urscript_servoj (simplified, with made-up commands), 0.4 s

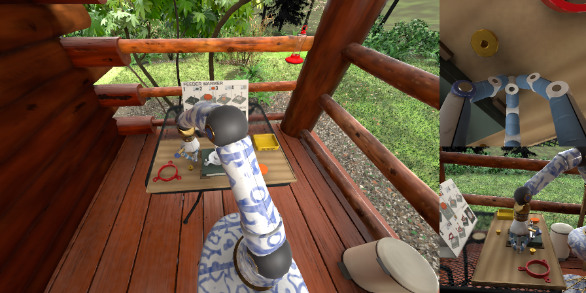R joints -19 35 5 90 -4 55 5, 535 188 760, 1 -1 -100, 94 34 1, 12, tips 0 -15 146, 12 6 146, -12 7 146. Torso joints 353. Camera 19 137 1378, 67 -12 -73, -18 -98 0
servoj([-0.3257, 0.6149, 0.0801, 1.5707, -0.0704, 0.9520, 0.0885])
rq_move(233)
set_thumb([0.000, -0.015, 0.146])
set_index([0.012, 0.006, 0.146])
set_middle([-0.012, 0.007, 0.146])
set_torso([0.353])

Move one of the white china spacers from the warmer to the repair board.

servoj([-0.3259, 0.6173, 0.0799, 1.5709, -0.0706, 0.9497, 0.0888])
rq_move(223)
set_thumb([0.000, -0.018, 0.146])
set_index([0.015, 0.008, 0.146])
set_middle([-0.015, 0.008, 0.146])
